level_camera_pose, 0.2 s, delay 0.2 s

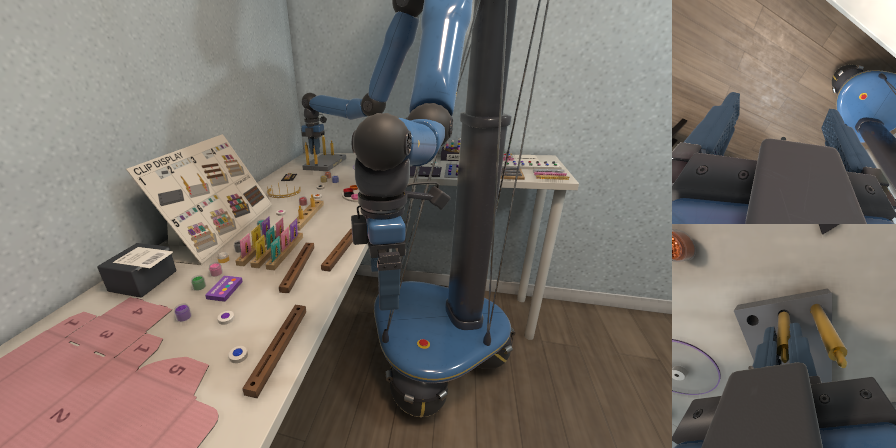R -126 382 1629, 0 100 0, -92 0 40, 15. L 53 327 467, 0 100 0, -3 0 100, 94. Base. Camera 473, -3 43 90, 100 7 0
R468596657500600500408500540015 L513582367500600500497500600094 B500500500

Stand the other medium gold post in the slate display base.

R468597657500600500408500540007
